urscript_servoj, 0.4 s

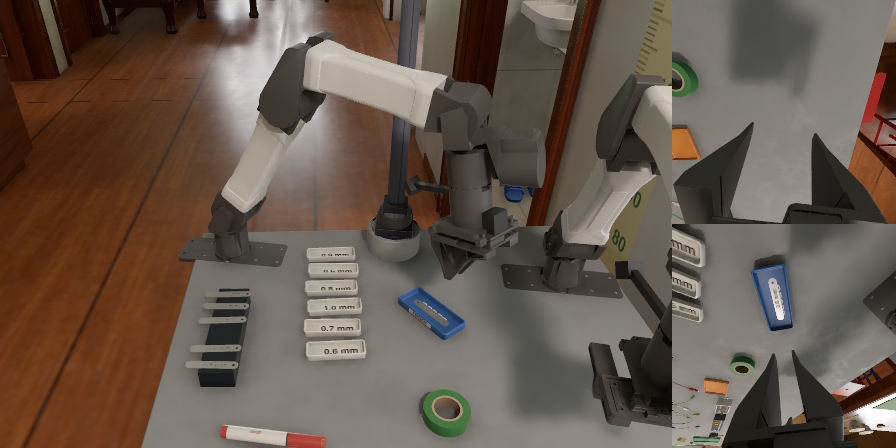R joints 71 30 68 69 97 24, 199 96 912, 19 18 -97, -73 69 -1, 21. L joints 0 26 76 80 89 -2, 398 296 909, -2 -2 -100, 4 100 -2, 75. Camera 864 18 1431, -82 -12 -56, -15 99 0
servoj([1.2401, 0.5200, 1.1892, 1.1997, 1.6889, 0.4116]) # right
rq_move(184) # right
servoj([0.0056, 0.4531, 1.3177, 1.3941, 1.5505, -0.0313]) # left
rq_move(0) # left

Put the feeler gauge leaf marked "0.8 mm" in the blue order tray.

halt
